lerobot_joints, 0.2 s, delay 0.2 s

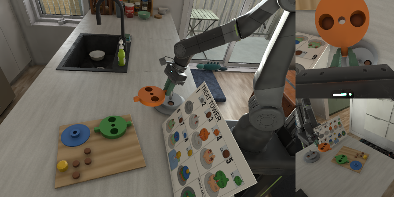R joints 21 20 103 18 45 -54, 441 -161 151, 28 12 -95, 37 -93 -1, 17. Torso joints 527. Base. Camera 559 536 697, -3 -76 -65, -100 0 5
{"j1.pos": 20.9, "j2.pos": 19.8, "j3.pos": 103.2, "j4.pos": 17.7, "j5.pos": 45.2, "j6.pos": -54.1, "grip.pos": 16, "t1.pos": 526.9, "forward.pos": 0.0, "left.pos": 0.0, "turn_left.pos": 0.0}

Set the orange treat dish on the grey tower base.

{"j1.pos": 32.9, "j2.pos": 14.5, "j3.pos": 109.4, "j4.pos": 17.0, "j5.pos": 43.4, "j6.pos": -51.8, "grip.pos": 0, "t1.pos": 526.9, "forward.pos": 0.0, "left.pos": 0.0, "turn_left.pos": 0.0}
